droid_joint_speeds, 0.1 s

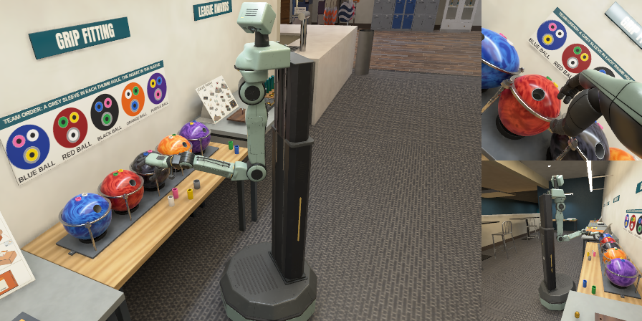R joints 15 -7 116 -32 -38 25, 595 -209 202, 48 -41 -77, 69 -37 62, 52, tips 20 20 149, 31 92 150, 8 91 150, -13 49 80. Torso joints 660. Base. Camera 552 1426 1100, -24 -85 -48, -96 29 -4

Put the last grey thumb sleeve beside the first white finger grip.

[0.51, -0.06, 0.38, 1.12, -0.67, -1.02, 0.55, 0.000, 0.000, 0.000, 0.000, 0.000, 0.000, 0.000, 0.000, 0.000, 0.000, 0.000, 0.000, 0.000, 0.000, 0.000, 0.00]
